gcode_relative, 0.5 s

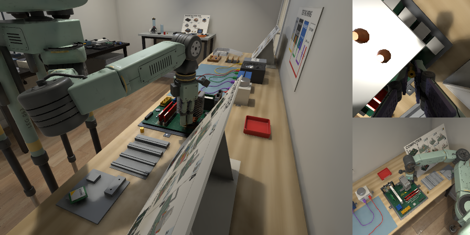R 636 79 60, 0 5 -100, 69 -73 -3, 11. Base. Camera 823 -479 410, -32 80 -51, 93 37 1

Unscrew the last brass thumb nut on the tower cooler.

G91 G1 X-0.7 Y-0.7 Z0.0 A-1.4 B-2.2 C57.8 S7.7
